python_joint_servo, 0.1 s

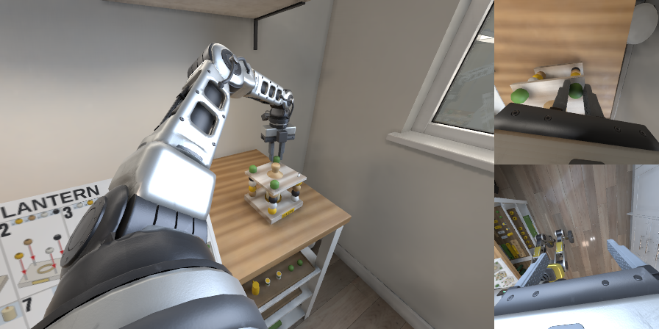R joints 6 138 21 91 -38 109 -163, 305 -352 446, 0 0 -100, 0 -100 0, 110. L joints -47 132 4 57 -36 71 54, 462 559 156, 0 0 -100, 97 -23 0, 26. Torso joints 367. Base. Head 62 30. Camera 83 80 466, 41 77 -50, 88 -47 0
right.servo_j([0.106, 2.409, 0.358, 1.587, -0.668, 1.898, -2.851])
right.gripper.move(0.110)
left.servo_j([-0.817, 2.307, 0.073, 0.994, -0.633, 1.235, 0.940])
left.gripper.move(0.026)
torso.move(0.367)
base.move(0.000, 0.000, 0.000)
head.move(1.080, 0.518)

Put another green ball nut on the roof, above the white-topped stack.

left.servo_j([-0.821, 2.298, 0.094, 0.994, -0.653, 1.239, 0.830])
left.gripper.move(0.012)
head.move(1.078, 0.519)
